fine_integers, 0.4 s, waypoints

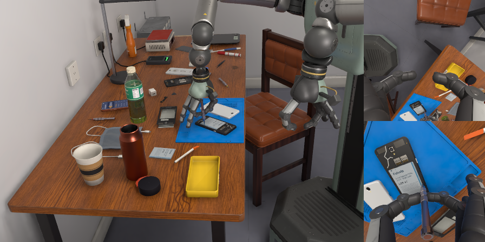R 541 -175 60, 0 -2 -100, 99 17 0, 5, tips 0 -13 129, 23 81 144, 0 10 131, -23 81 144. L 473 287 217, 18 1 -98, 98 -2 18, 26, tips 0 23 129, 23 -102 129, 0 -21 131, -23 -102 129. Base. Camera 1066 996 770, -30 -81 -49, -92 39 -8
54101,-17521,5961,20132,23940,-272,514,0,-1292,12877,2303,8100,14428,0,992,13053,-2303,8101,14427,47305,28718,21679,21480,21090,2073,2612,0,2308,12910,2303,-10236,12906,0,-2074,13113,-2303,-10232,12927,0,0,0

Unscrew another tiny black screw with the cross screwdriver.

53984,-17149,5694,6692,30502,-142,0,0,784,11289,2303,8152,14386,0,-2328,9852,-2303,8152,14387,47328,28718,21702,21481,21089,2071,2654,0,2361,12916,2303,-10206,12906,0,-2085,13104,-2303,-10236,12925,6,0,2
